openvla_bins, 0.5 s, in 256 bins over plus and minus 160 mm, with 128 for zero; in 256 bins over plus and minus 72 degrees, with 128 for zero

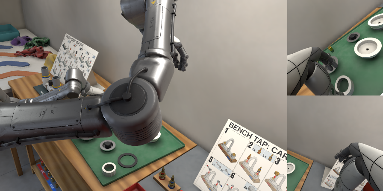R 63 -89 843, -5 86 51, 88 -20 42, 104, tips 9 -10 133, 25 112 135, 7 113 135, -11 113 131. L -230 74 1338, -4 86 51, -81 27 -52, 66, tips 12 -10 134, 26 -92 135, 7 -92 135, -11 -43 72. Base. Camera 843, 5 -86 -51

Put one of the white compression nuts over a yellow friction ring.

128 128 128 128 128 128 255 128 128 128 128 128 128 128 128 128 128 128 128 124 146 144 128 128 128 163 128 128 128 128 128 128 128 128 128 128 128 128 128 128 128
